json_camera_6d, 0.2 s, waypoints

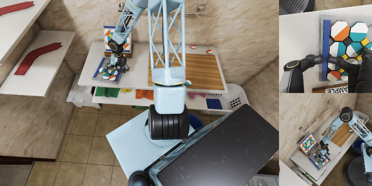R -159 -179 1046, -7 48 88, -97 -25 6, 9, tips 0 -18 158, 30 113 166, 0 14 161, -30 113 166. Camera 854, 0 -48 -88
{"arm": {"position": [-0.159, -0.179, 1.046], "rotation": [-0.243, 0.843, -0.479, -0.967, -0.246, 0.059], "gripper": 0.009, "thumb": [0.000, -0.018, 0.158], "index": [0.030, 0.113, 0.166], "middle": [0.000, 0.014, 0.161], "ring": [-0.030, 0.113, 0.166]}}

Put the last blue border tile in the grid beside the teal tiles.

{"arm": {"position": [-0.159, -0.182, 1.041], "rotation": [-0.243, 0.843, -0.479, -0.968, -0.245, 0.060], "gripper": 0.012, "thumb": [0.000, -0.020, 0.158], "index": [0.030, 0.113, 0.166], "middle": [0.000, 0.016, 0.161], "ring": [-0.030, 0.113, 0.166]}}
